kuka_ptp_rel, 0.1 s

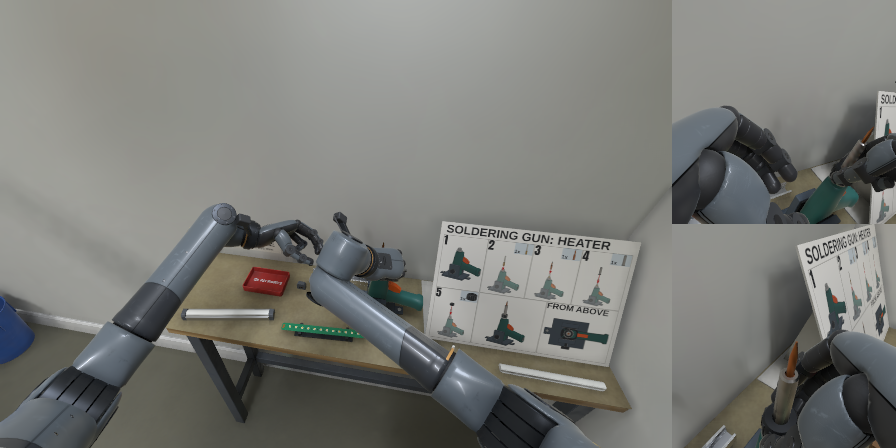R joints 44 3 -52 72 -8 -101 138, 643 1 164, 46 12 -88, 26 -96 0, 24, tips 17 27 123, 26 69 124, 6 67 124, -13 40 66. L joints 23 36 -9 88 90 -64 12, 618 160 209, -23 -81 -54, -96 28 -1, 27, tips 17 -25 123, 25 -68 125, 6 -68 124, -13 -41 67. Torso joints 702. Base. Camera 134 17 708, 76 14 -63, 18 -98 0

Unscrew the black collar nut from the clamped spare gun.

R: PTP_REL {A1 -1.63, A2 4.50, A3 -0.72, A4 5.14, A5 1.82, A6 5.77, A7 -6.17}
R: GRIP(8.6)
R: SET_thumb({thumb_x -0.7, thumb_y -2.3, thumb_z 0.7})
R: SET_ring({ring_x 0.0, ring_y 0.0, ring_z -1.6})
L: PTP_REL {A1 0.05, A2 -0.06, A3 0.00, A4 -0.26, A5 0.06, A6 -0.02, A7 -0.21}
L: GRIP(27.2)
